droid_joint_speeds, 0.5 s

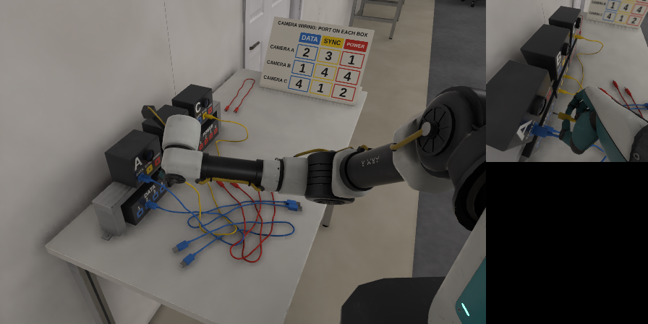R joints 12 41 86 11 -86 127, 468 -581 120, 53 2 -85, -45 -85 -29, 2, tips 17 34 107, 19 57 108, 6 44 66, -10 42 58, -21 41 53. Torso joints 452. Base. Camera 294 130 722, -2 -79 -62, -100 3 1

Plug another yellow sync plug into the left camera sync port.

[0.13, -0.06, -0.16, -0.05, 0.08, -0.11, 1.00, 0.000, 0.000, 0.000, 0.000, 0.000, 0.000, 0.000, 0.000, 0.000, 0.000, 0.000, 0.000, 0.000, 0.000, 0.000, 0.000, 0.000, 0.000, 0.000]
